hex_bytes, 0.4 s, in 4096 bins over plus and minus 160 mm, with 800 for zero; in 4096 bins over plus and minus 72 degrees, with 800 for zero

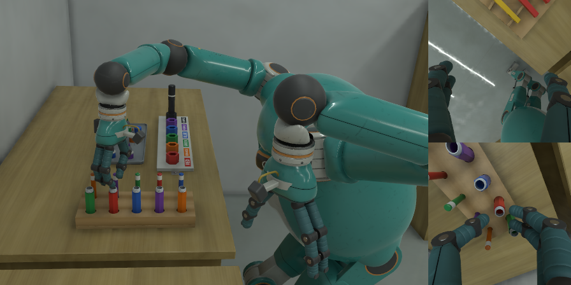R -205 528 970, -1 100 -2, -40 -3 -92, 28, tips 0 -24 145, 12 21 147, -12 21 147. L 128 439 618, 0 100 0, -65 0 76, 126, tips 0 75 145, 12 -74 147, -12 -74 147. Base. Camera 653, 2 40 91, 100 -5 0

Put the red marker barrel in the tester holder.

7F87FD84880080080EC75800800800800800800800800800800800800800800800000800800800800800800800800800800800800
